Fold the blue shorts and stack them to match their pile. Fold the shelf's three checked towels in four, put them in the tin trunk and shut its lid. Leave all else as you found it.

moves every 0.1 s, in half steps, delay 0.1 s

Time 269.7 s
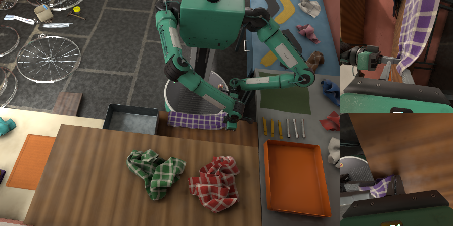C563 R578820387500600499484499401003e503722422 L580813402468511406504599510030e679765438

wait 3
L499498506
L498500511
L499506513
L498510511
L497510507
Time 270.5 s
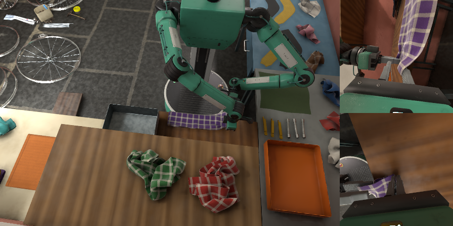C563 R578820387500600499484499401003e503722422 L580813404468511406504599510030e678765438

L497510502
L497510499e490504492
L497508499
hold
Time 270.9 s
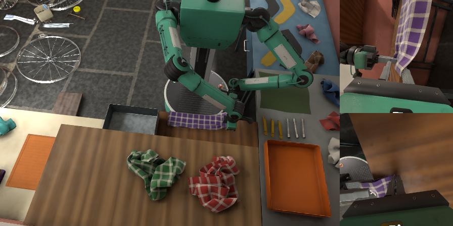C563 R578820387500600499484499401003e503722422 L580816404468511406504599510030e677767438

hold
hold
L498504501500500500490
L498508501500500500480
L498510501
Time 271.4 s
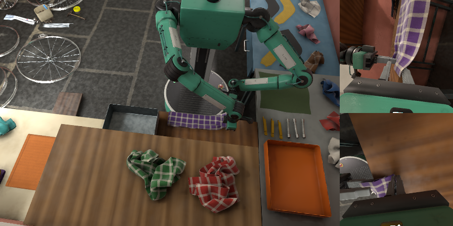C563 R578820387500600499484499401003e503722422 L580817404468511406504599510030e677767438

L499508503500500500495
L499506503500500500495
L499506503
hold
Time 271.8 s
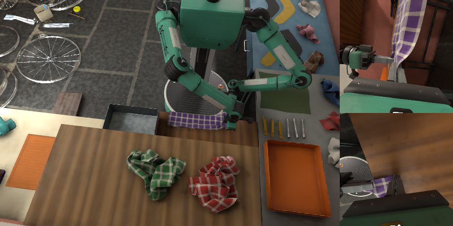C563 R578820387500600499484499401003e503722422 L580819404468511406503599510003e676768438

hold
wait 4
R498500504502498499500
R498496504502494499500 L498496501500500493500
R497490502502488499500 L498490501499504484500
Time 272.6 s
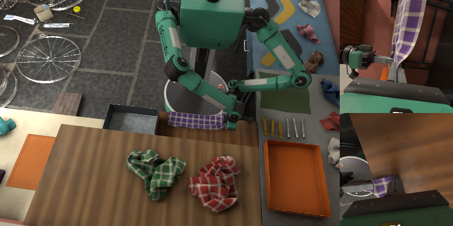C563 R578820387500600500485500401003e503722422 L580819404468510406503599510003e676769438

R496480501504482499500 L496482501499506474500
R496472501504478499500 L496474501500508468500e505466487
R494470502504474499500 L496472501498508465500e506464484
R494470502506472498500 L496470501498508465500e504464485
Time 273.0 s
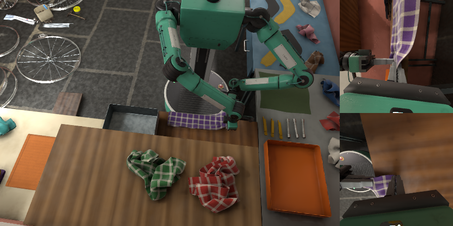C563 R577816387501600502497502400003e501721422 L580816404466515407520598509003e677764437

R492472503507472495500 L491472501496510466500
R487472502508472494500 L487472502496514466500
R484474501508470494500 L483472504497516468500
R484474501508470494500 L483472504497516468500
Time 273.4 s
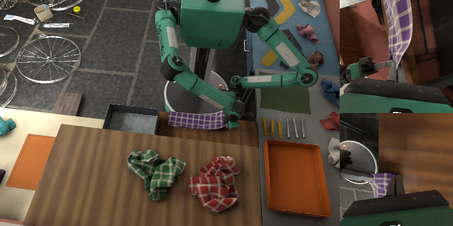C563 R576810387502600508518507402003e498720422 L578811404464522409545589503003e678757434

R483472500508470494500 L483474504496516469500e495462479
R481472501508470494500 L483472504496514469500e491462477
R483472500507470495500 L483472504497514468500e500472490
R481472501507470495500 L483472504497516468500e507478500
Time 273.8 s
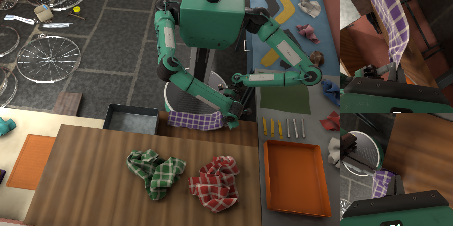C563 R573805387504599515539513409003e494720422 L575805404460528413564576495003e677750430

R479474502507470495500 L480474506495516467500e499480491
R474476501505470494500 L476476507493518468500e486472480
R468476500504470492500 L468478507494518470500e476470472
R467476501504470492500 L466478506493518471500e474466469
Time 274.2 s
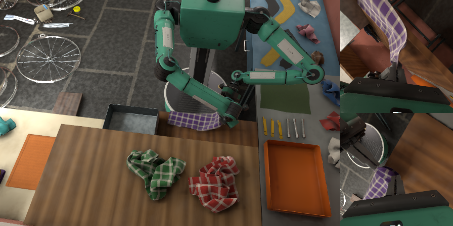C563 R569800387504598522559515421003e490720422 L571800404457535417579558483003e676745427

R466478504504472492500 L467478508493520471500e470462470
R466478504504472492500 L468478507491520470500
R468480503504470492500 L467478508493520471500
R465480502503470491500 L467478508491520472500
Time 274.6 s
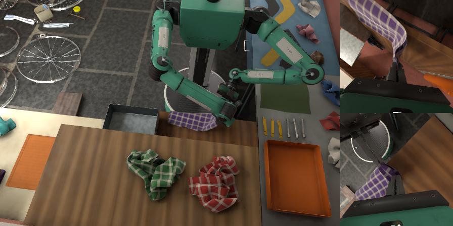C563 R562795388505596526575513436003e483719422 L564795404454539421587539469003e670737421

R463480503503472491500 L465482509491518472500
R461482503503472491500 L461484510490518471500
R456486503502470492500 L456486510488518472500
R453490503499472491500 L452490511488520472500e436462466
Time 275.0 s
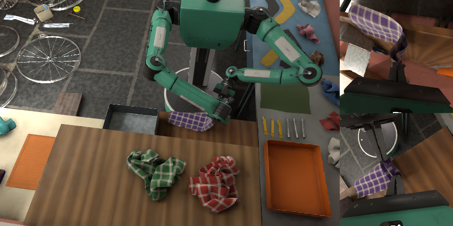C563 R555792389506595531588509454003e476720423 L557792405452543424587517455003e661730415

R452492504499472491500 L450492512486520473500e427460467
R449492503500472490500 L450490512486518473500e429462471
R449492503500472490500 L450492512486518473500
R449494503499472491500 L450494512486518473500
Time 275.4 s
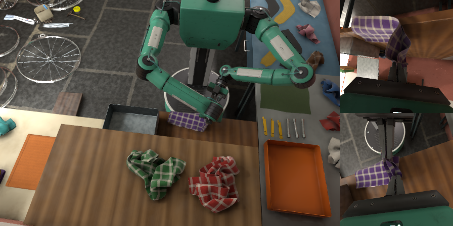C563 R545790390506594534596503474003e467720424 L548790406451546426582494442003e646722408

R449498503496472491500 L447498514486518473500
R446504506493472490500e456498513 L444504514485518474500
R443510505492470491500 L440510514484518472500
R442514503490468492500 L440514514484516472500
